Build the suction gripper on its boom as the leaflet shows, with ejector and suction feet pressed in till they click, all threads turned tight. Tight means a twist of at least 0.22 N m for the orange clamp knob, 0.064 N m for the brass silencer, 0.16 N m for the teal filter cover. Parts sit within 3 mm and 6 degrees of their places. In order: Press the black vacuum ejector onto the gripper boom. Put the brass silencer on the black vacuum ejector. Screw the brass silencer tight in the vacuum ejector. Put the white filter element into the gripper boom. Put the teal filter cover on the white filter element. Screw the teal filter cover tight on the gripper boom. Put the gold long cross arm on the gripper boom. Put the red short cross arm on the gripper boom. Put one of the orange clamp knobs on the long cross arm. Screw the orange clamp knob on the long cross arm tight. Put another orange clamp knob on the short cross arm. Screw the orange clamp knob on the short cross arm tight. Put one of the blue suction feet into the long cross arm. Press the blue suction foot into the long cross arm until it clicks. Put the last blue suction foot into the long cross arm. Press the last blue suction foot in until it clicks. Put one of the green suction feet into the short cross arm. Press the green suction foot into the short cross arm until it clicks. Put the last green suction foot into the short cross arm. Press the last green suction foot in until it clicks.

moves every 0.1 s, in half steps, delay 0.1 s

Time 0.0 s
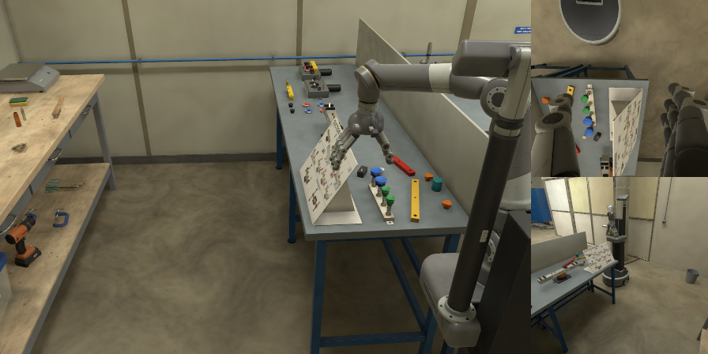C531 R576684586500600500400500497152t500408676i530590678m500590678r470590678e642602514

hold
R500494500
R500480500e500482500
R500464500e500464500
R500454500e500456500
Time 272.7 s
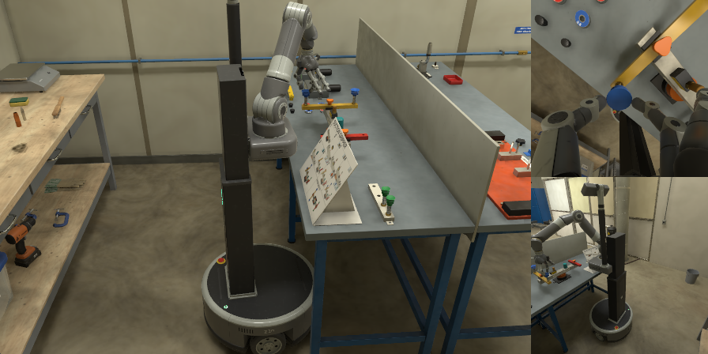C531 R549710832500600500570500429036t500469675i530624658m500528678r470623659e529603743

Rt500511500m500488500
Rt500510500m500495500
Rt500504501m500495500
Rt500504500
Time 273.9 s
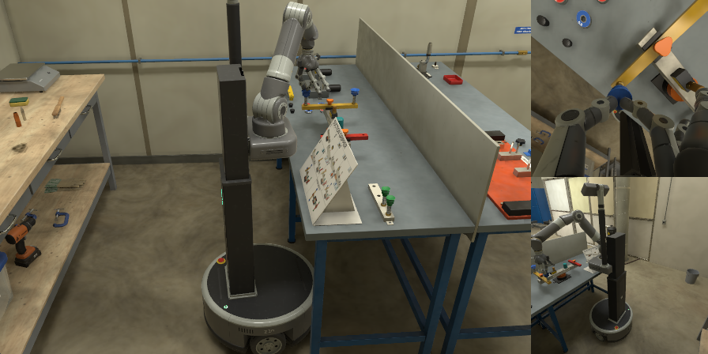C531 R549711833500600500570500429004t500485674i530623658m500512677r470619662e529603744

R501522496t500499501m500499500r500505495
Rt500501500i500495504m500494498r500499500
Rt500502500i500493506r500493505
Ri500492506r500493505
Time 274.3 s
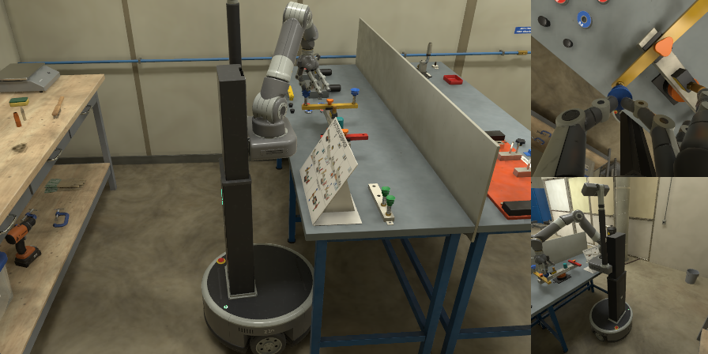C531 R548712833499600501570501429001t500486674i530622659m500510676r470618662e529603744

Rt500497502i500505496m500506502r500505496
Rt500495503i500507494r500510492
Rr500510492
Rt500494503m500505502
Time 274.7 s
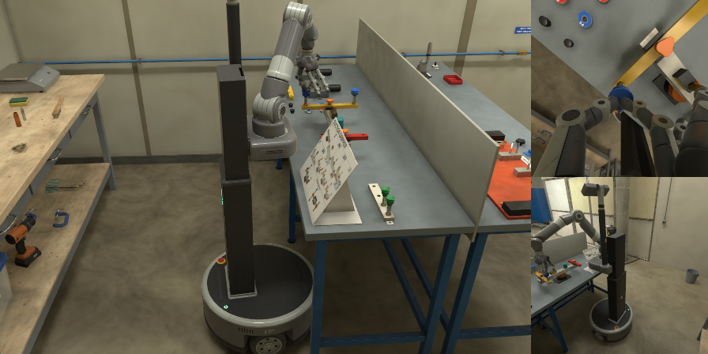C531 R548712833499600501570501429001t500486674i530623658m500511676r470618663e529603744

R503520496t500494504m500506503r500505496
R502502502500500500500t500494504
Rt500493504m500507503r500505496
R500504500t500494503
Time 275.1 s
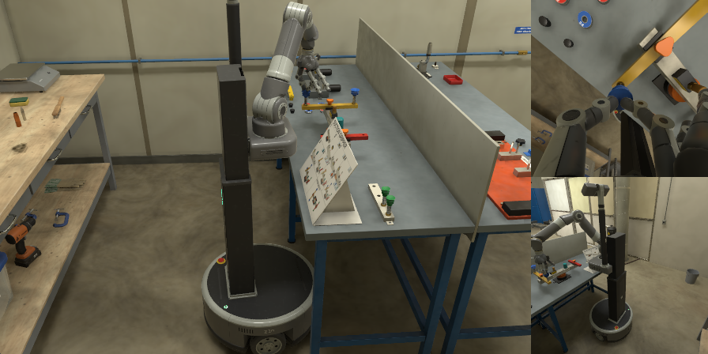C531 R549711833499600501570502429005t500485675i530625657m500513678r470622660e529603743

hold
Rr500502498
R500500498
R504482489
R512470468t500492501m500505500
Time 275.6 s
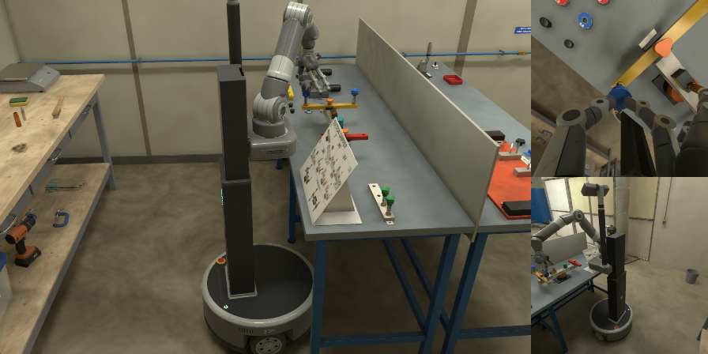C531 R549710833499600501570502429013t500481678i530625657m500517679r470623659e529603743

R529482430t500488499m500511499
R545502401500498500500t500486498m500514499
R551510390t500490498
R549510389
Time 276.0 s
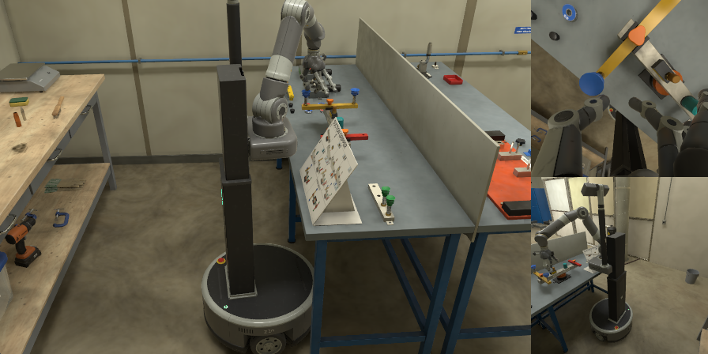C531 R558708813499600502571502430039t500468677i530625657m500530678r470623659e526596729

R547512389
R550512387498498500500
R549510389
R549510389
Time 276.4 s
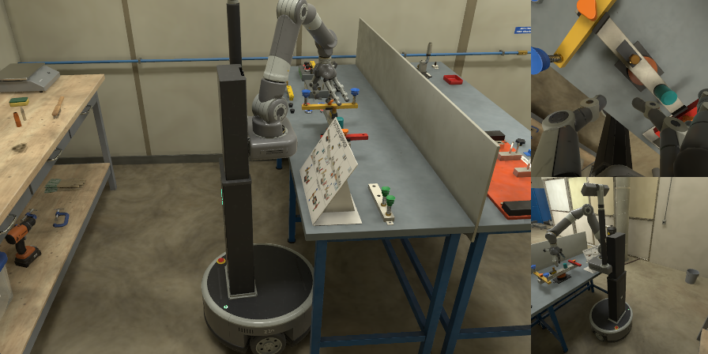C531 R567711791499600502572502430043t500465676i530625657m500532678r470623659e523592719

R547512389
R547514389
R545514388496498499500
R542514386
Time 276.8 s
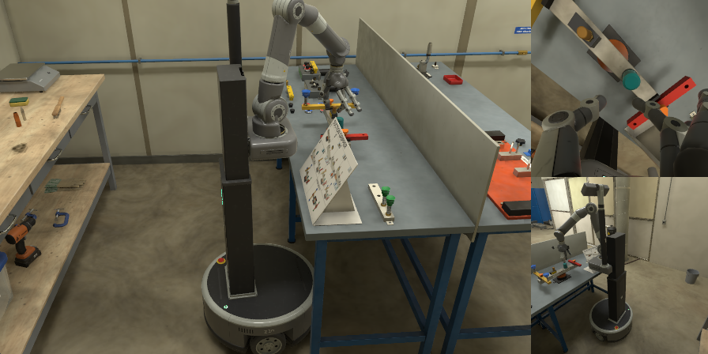C531 R579714763499600501572501431044t500465676i530625657m500532678r470623659e518589709

R540514385
R538514387
R538516387
R536516385498498500500
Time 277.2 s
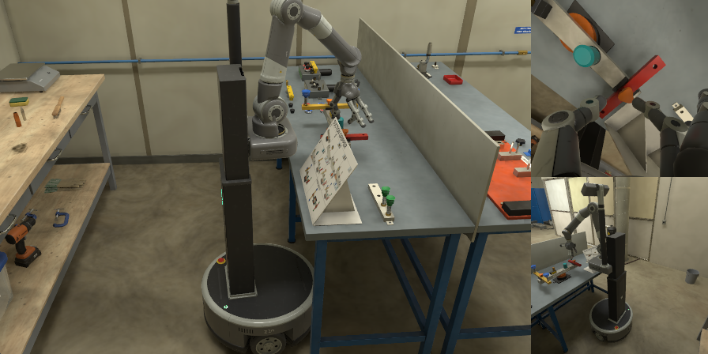C531 R588717738499600501572501431044t500465676i530625657m500532678r470623659e517588704

R532518384
R532518384
R530518384498500498500
R528518383
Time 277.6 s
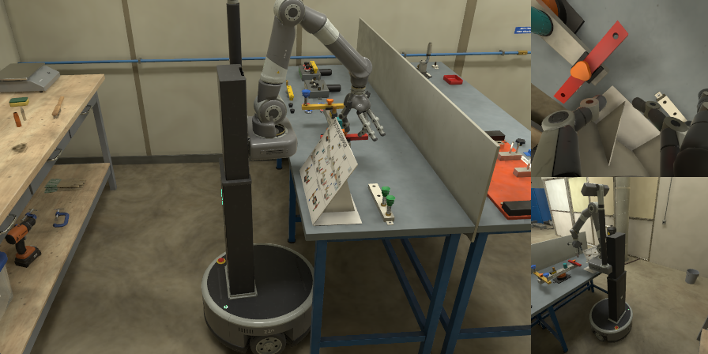C531 R595721712500600501573501432044t500465676i530625657m500532678r470623659e520588700

R526520385
R528520385496498499500
R530518384
R528518383
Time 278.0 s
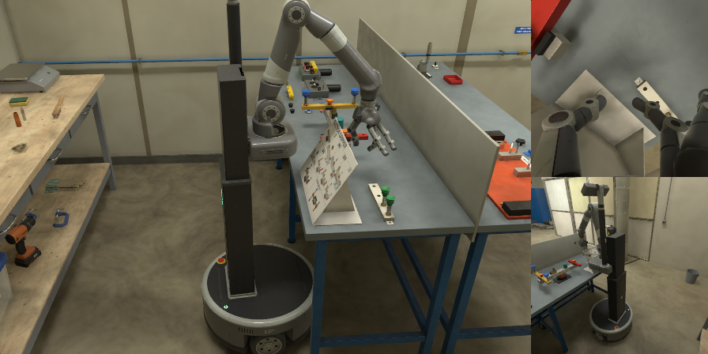C531 R601725686500600500574500433044t500465676i530625657m500532678r470623659e528590696

R528520383
R528520383
R528518383
R526518385498498498500
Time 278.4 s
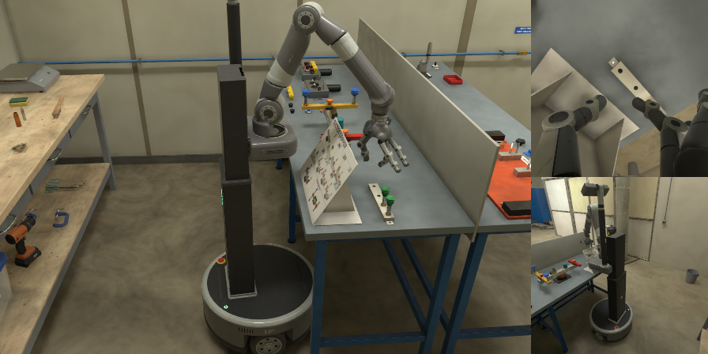C531 R607729664500600500574500433044t500465676i530625657m500532678r470623659e537593691

R526518385
R524518397
R518520426
R510520455
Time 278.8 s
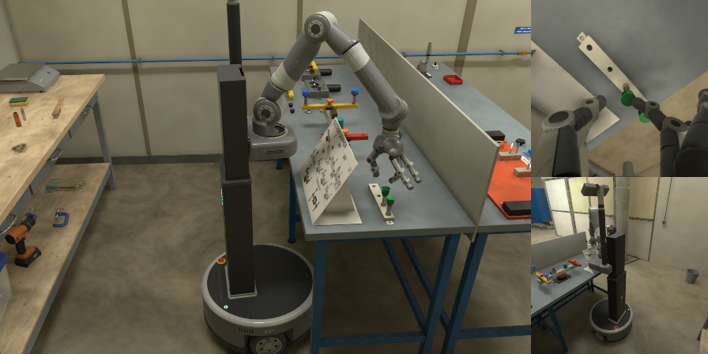C531 R612733640500600500575500433044t500465676i530625657m500532678r470623659e547600681

R505510483
hold
R500498502
hold
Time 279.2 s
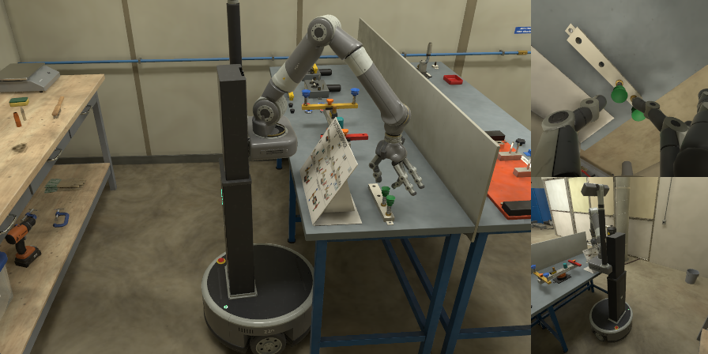C531 R613735636501600500575499434044t500465676i530625657m500532678r470623659e550602678

R500500500
hold
R500518502
R500540502
R500550500
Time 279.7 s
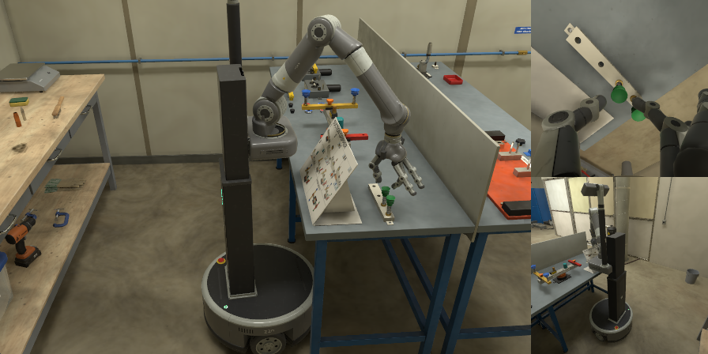C531 R613738636501600500575499433044t500465676i530625657m500532678r470623659e552604677

R500548500t500502500m500498500r500502498
R500532500500500500500t500511500m500489500
Rt500512500m500487500
Rt500506500m500496500r500502498
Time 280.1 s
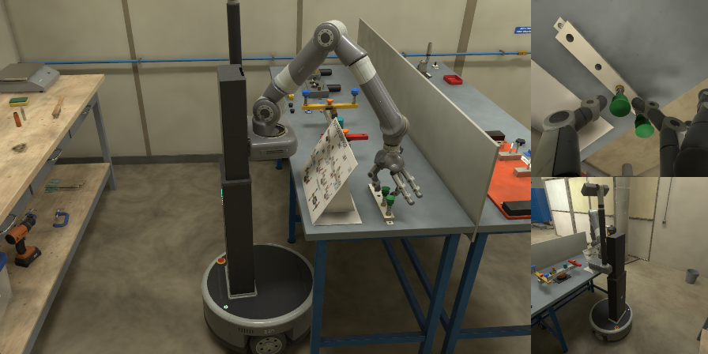C531 R613747636500600500575500434033t500470676i530625657m500527679r470622659e556607675

Rt500508498i500497503m500488496r500501499
Rt500515494i500494505m500475489r500498502
Rt500523490i500493506m500464483r500494505
Ri500492506m500466484r500492506
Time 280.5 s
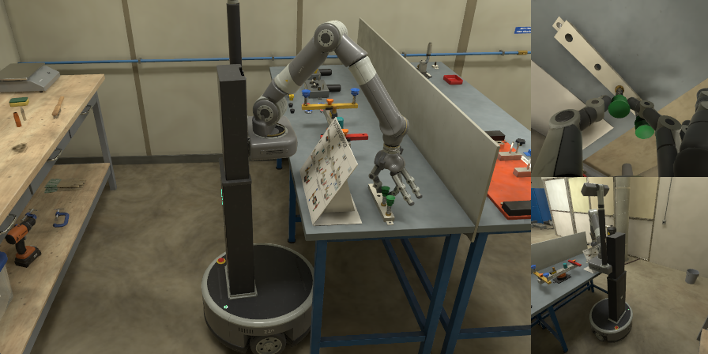C531 R613747636500600500575500434023t500475676i530621660m500522677r470620661e556607675

Rt500523491i500492506m500466484r500492506
Ri500492506r500494504
Ri500492505r500498501
Ri500492505
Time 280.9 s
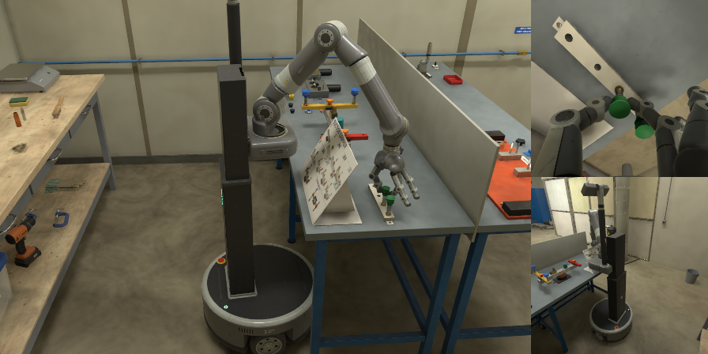C531 R613747636500600500575499434022t500476675i530613666m500522677r470608670e556607675

R498500502i500492505m500465483r500503498
Ri500492505
Ri500492504r500504497
hold
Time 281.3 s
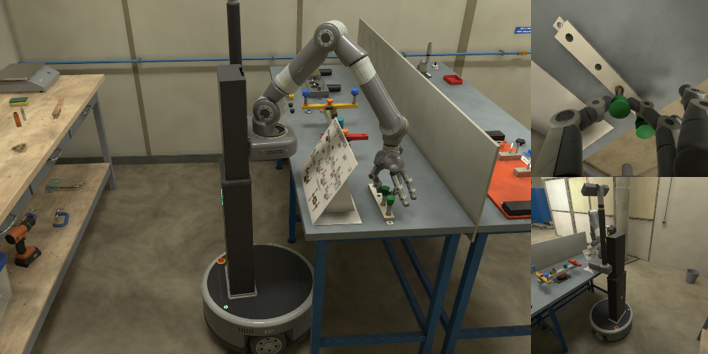C531 R613747636500600500575499434022t500476675i530602673m500522677r470605672e556606675

Ri500495502r500503498
R500492500
R500470500
R498454512
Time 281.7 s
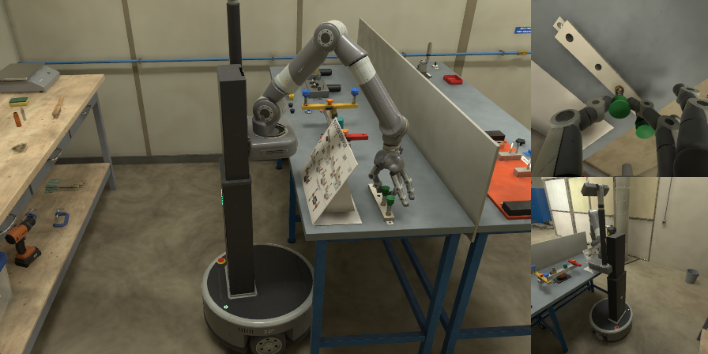C531 R613746636500600500575499434022t500476675i530596675m500522677r470603673e556606676

R497454546
R497464583
R498468608
R497468615
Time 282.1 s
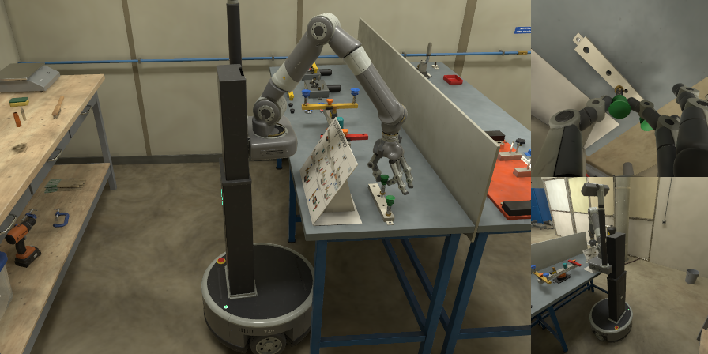C531 R612737646501600500575499433022t500476675i530596676m500522677r470604673e549600682

R496468619500500500500
R496468619
R496468617
R496468617500500500500
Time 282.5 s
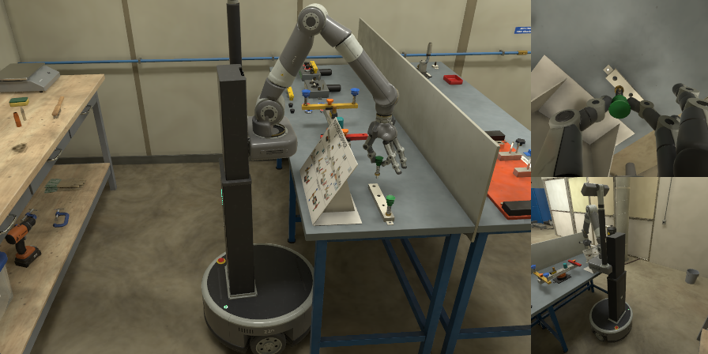C531 R611729675501600499575498433022t500476675i530596676m500522677r470605673e538594695

R496468617
R494468619
R496468617
R496468617500500500500
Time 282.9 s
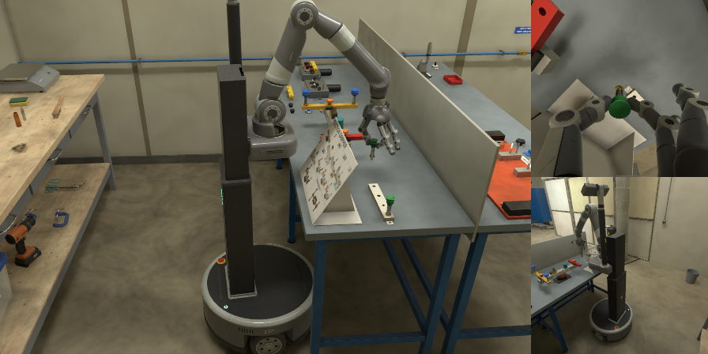C531 R610722701502600498574498433022t500476675i530596676m500522677r470605673e531591702

R496468617
R496466619
R497468615
R497476603
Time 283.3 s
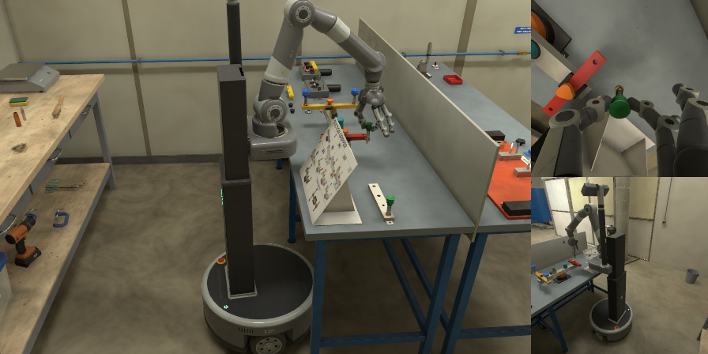C531 R610715724502600497574497433022t500476675i530596676m500522677r470605672e529591706

R499496571502502500500
R499510538
R499510514
hold
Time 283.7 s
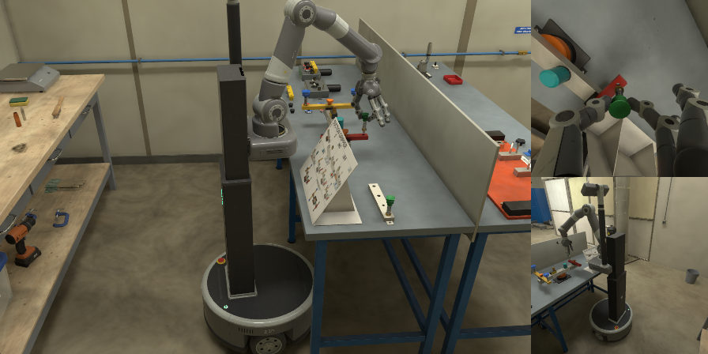C531 R609714741502600498574497432022t500476675i530596676m500522677r470605672e531592710

hold
hold
hold
R500502498
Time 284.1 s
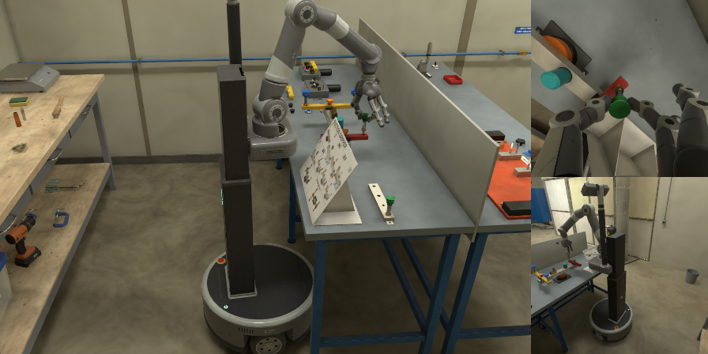C531 R609714742502600498574498433022t500476675i530596676m500522677r470605672e531592710

R500504498
R502504498
R502506498500500502500
R500508500
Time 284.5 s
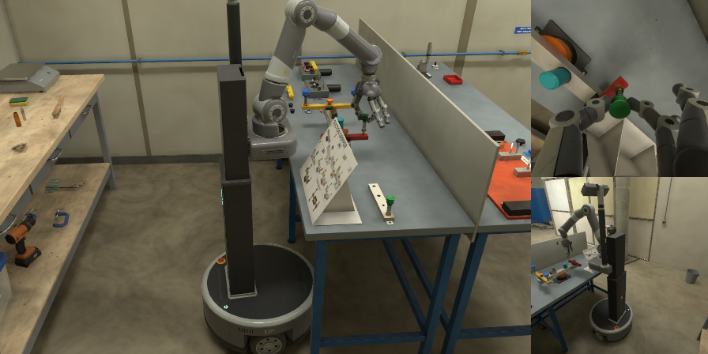C531 R609715741502600498574498433022t500476675i530596676m500522677r470605672e531592710

R500508500
R498508500
R498510500
R500510500
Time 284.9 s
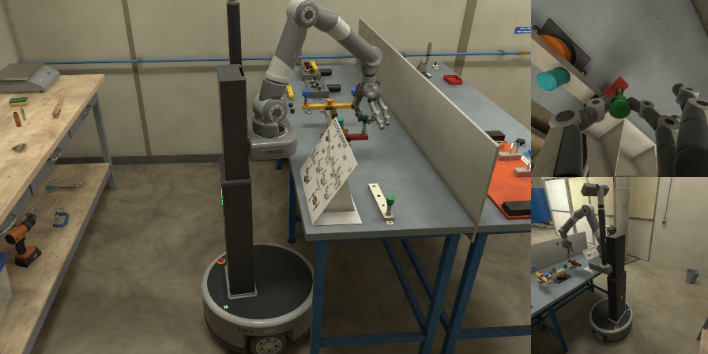C531 R609717741501600498574498433022t500476675i530596676m500522677r470605672e533593711

R500510500
R500510500
R500508500
R500508500
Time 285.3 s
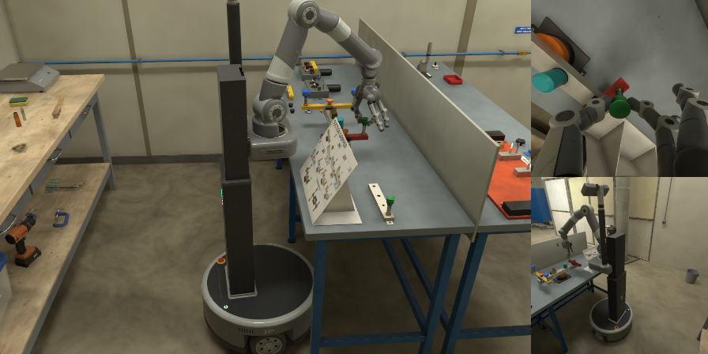C531 R609719741501600498574498433022t500476675i530596676m500522677r470605672e534593712

R500510500
R500500500
hold
R500500500
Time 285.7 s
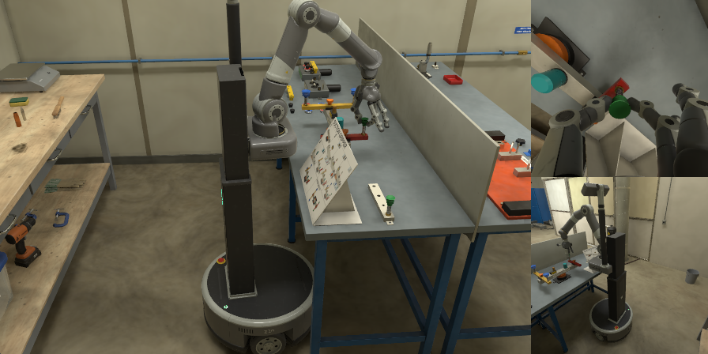C531 R609719741501600498574498433022t500476675i530596676m500522677r470605672e534593711

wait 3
Rt500516494m500475490r500502499
Rt500505499m500492498r500501500
Rt500499500m500501500
Rt500498500m500502500
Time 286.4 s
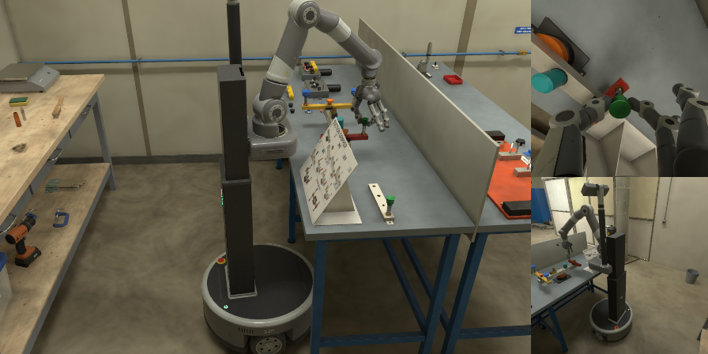C531 R609719741501600498574498433025t500475675i530596676m500523678r470605672e534593711

Rt500497500m500502500
Rt500496500i500502499m500504500r500501499
Rt500491500i500514492m500508500r500508494
R500498500t500493500i500520488r500511492
R500480500502500500500i500520488r500519486
R500462498t500504500i500517488m500495500r500519485
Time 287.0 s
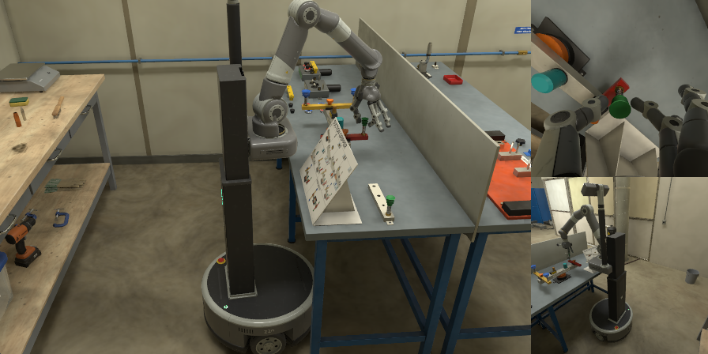C531 R609719741501600498574498433042t500467676i530611667m500532678r470608670e533593711

R501456496502500500500t500504500i500510492m500495500
R501462496t500504500m500495500
R500478498t500504500m500495500
R502492500500498502500t500504500m500495500
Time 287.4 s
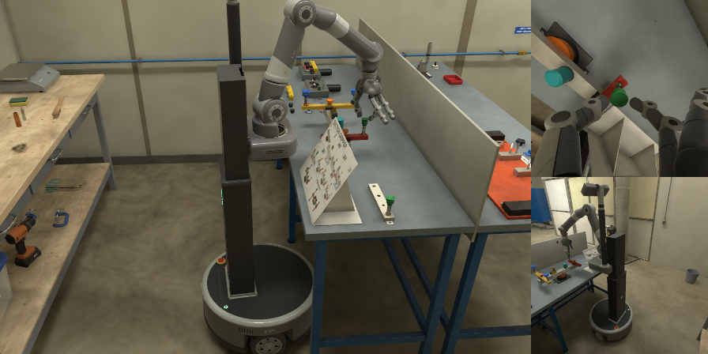C531 R609710741501600500574499433033t500470675i530622660m500527678r470621661e529591709

R502500500t500504500m500495500
R500502500500500500500t500504500m500495500
Rt500504500m500495500
Rt500504500m500495500
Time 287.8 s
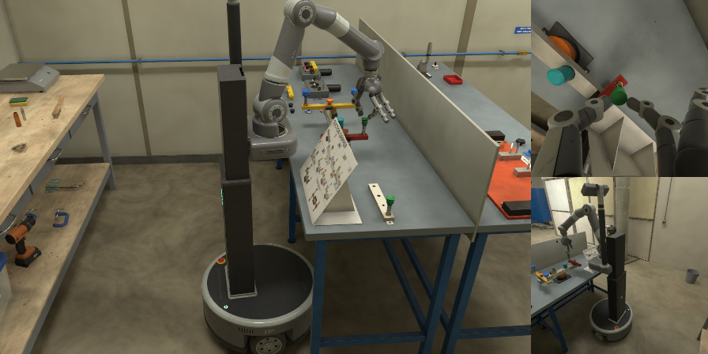C531 R609710741500600500574500433023t500475675i530622660m500521678r470621660e530592709

R502504500t500504500m500495500
R502510500t500504500m500495500
R500512498t500504501m500495500
R498512498t500504500m500495500
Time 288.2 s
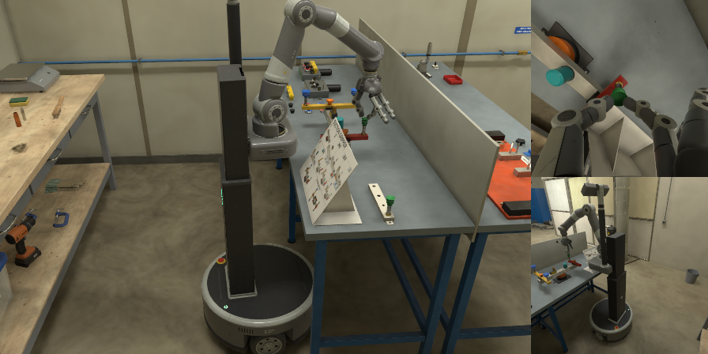C531 R610711741500600500574499433014t500479675i530622660m500516678r470621660e530592709

R498518500t500504500m500496500
R498522502t500501500m500497501
Rm500497501
hold
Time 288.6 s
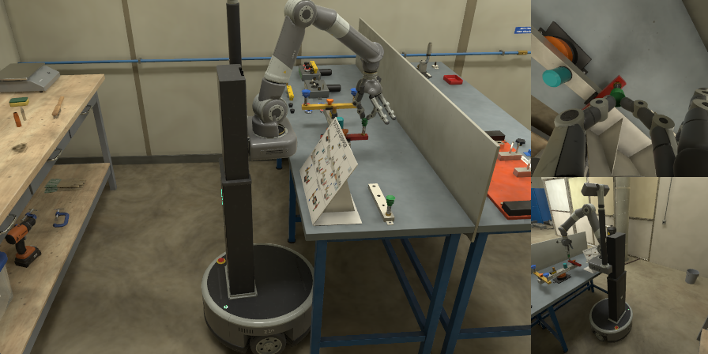C531 R610711740501600500574499433007t500481676i530622660m500511677r470621660e531592709

R495520503
hold
Rm500497501
hold
R493516503t500503499m500499500
R493492503t500506498i500501499m500494498r500501499
R495470495t500508497i500499500m500491497
R500470455t500500499i500501499m500500499r500502498
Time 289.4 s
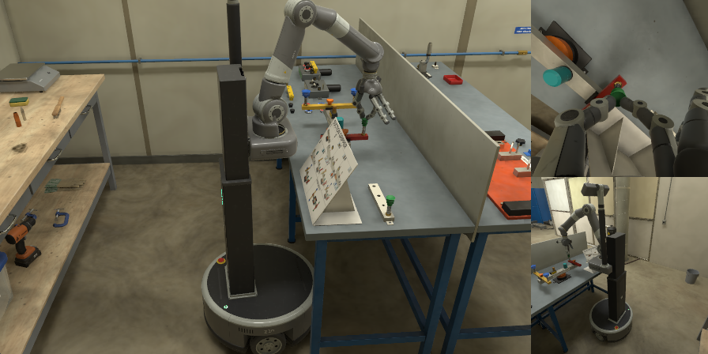C531 R610711741501600499574499433004t500483675i530621660m500510677r470621661e530592709

R504490415t500488501i500505496m500516502r500505496
R506516393t500481502m500525503
R505532387t500483501m500522502
R503534385r500504496
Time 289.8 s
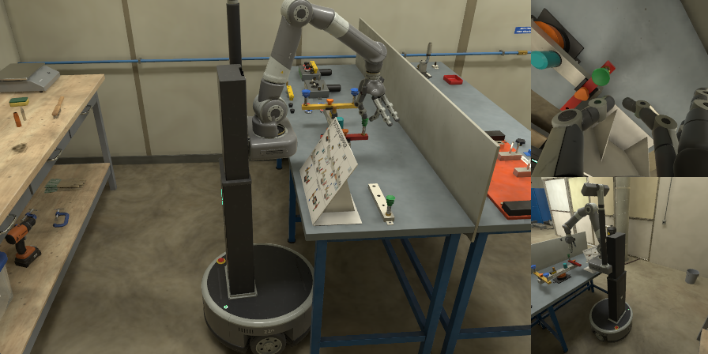C531 R610709725500600500574500433020t500476676i530622659m500520677r470621660e527590705

R504532383i500501499
R504530381
R504526381r500504496
R504526381
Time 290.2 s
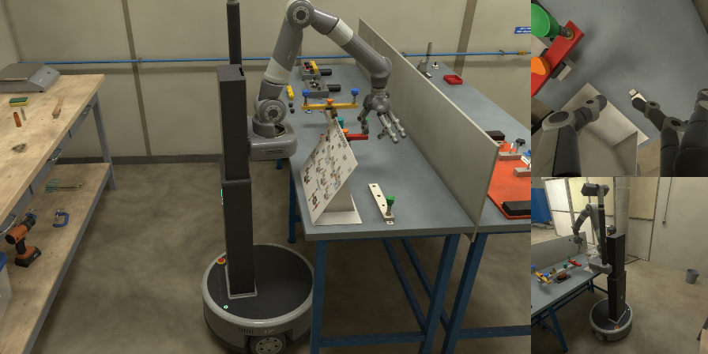C531 R611716699500600500574500433043t500466676i530624657m500532678r470621660e530591700

R504526381
R506526381498498500500
R504524381
R503524378
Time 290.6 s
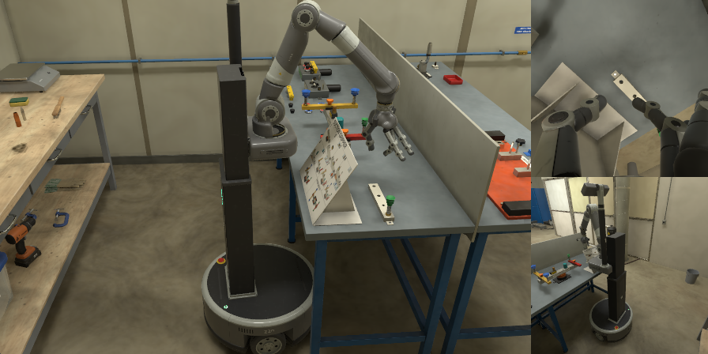C531 R612722673500600500575500434043t500466676i530625657m500532678r470621660e536593694

R504526381
R506526381
R506524381
R504524383
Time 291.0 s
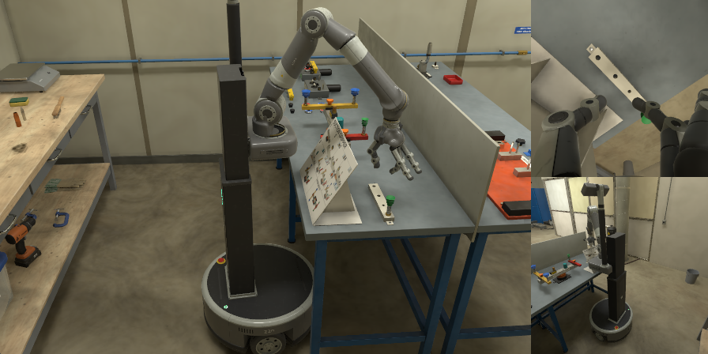C531 R614728643500600500575500434044t500466676i530625657m500532678r470621660e548600682

R502526391
R501526417
R501522449
R502512480
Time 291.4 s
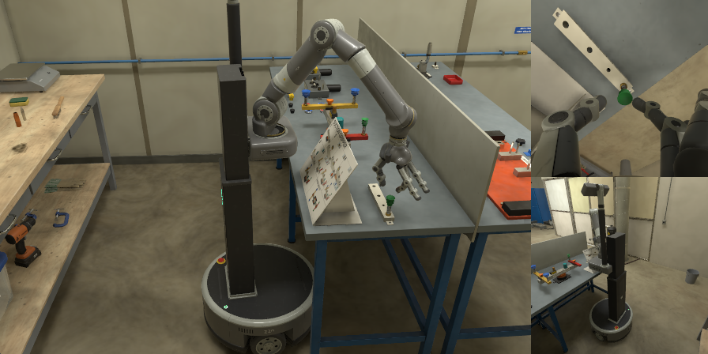C531 R614734621500600500575501434044t500466676i530625657m500532678r470621660e554606672

R501502496
hold
hold
R500516502
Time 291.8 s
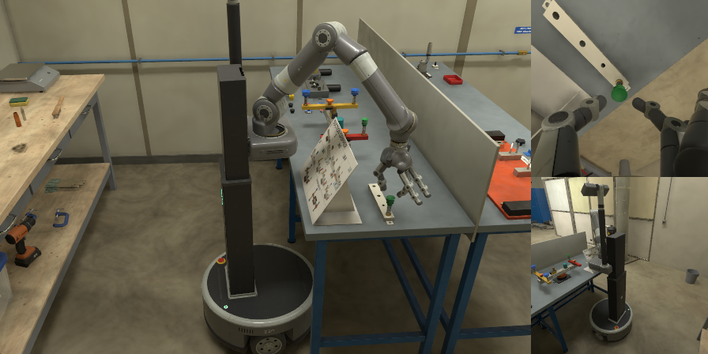C531 R614735620500600500575500434044t500466676i530625657m500532678r470621660e554606672

R500532502
R500540500
R500538500
R500534500
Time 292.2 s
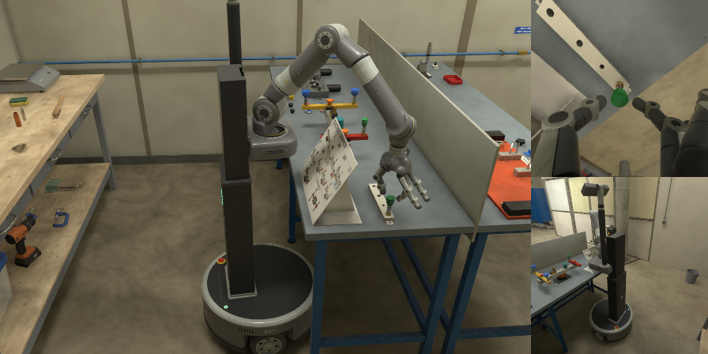C531 R614740620500600500575500434044t500466676i530625657m500532678r470621660e557609671

R500526500t500504500m500496500r500503497
R498516500t500512500m500488500
R498504500500500500500m500488500
Rt500502499m500497499
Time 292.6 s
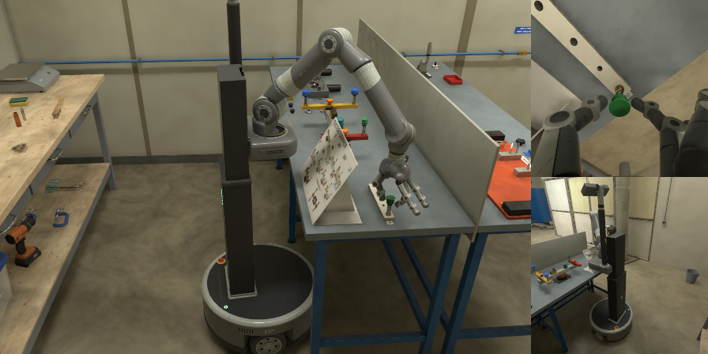C531 R614746620500600500575500434031t500472676i530625657m500526678r470621661e559611669

Rt500509497i500496503m500486495r500502498
Rt500517493i500493506m500472488r500498501
Rt500524491i500493506m500466484r500495504
Ri500492506r500494505
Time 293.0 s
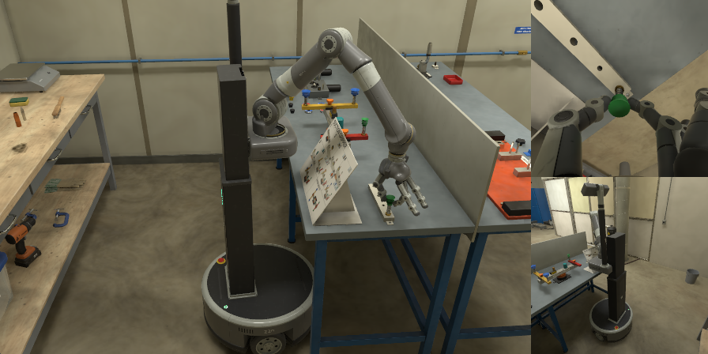C531 R614746620500600500575500434023t500475675i530620661m500522677r470617664e559611669

Ri500492506m500467485r500495503
R500496500i500492506r500497502
R500476500i500492505r500497502
R499456506i500492505r500494504
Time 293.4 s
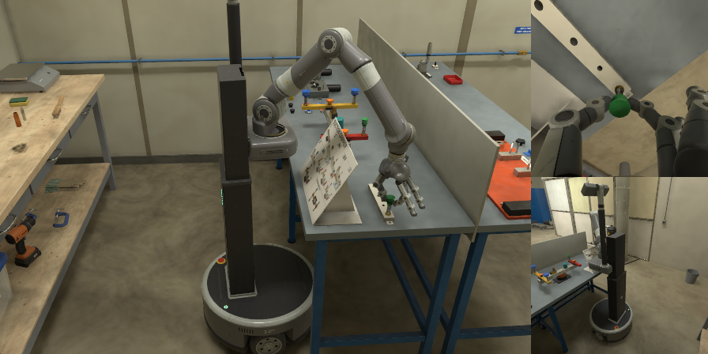C531 R614746620500600500575500434023t500476675i530612667m500522677r470610669e559611669

R497450528i500493504r500495503
R494456552500498500500i500492504
R491462582r500498501
R486468605500496500500i500495503r500497501
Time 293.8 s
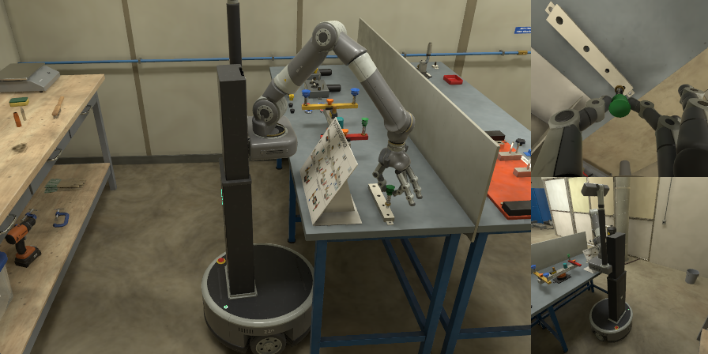C531 R613735628501600499575499434023t500476675i530601673m500522677r470605672e551603678

R487470614500496500500i500495502r500497502
R486470615500496502500r500496502
R487470614502496502500
R485470613502496500500
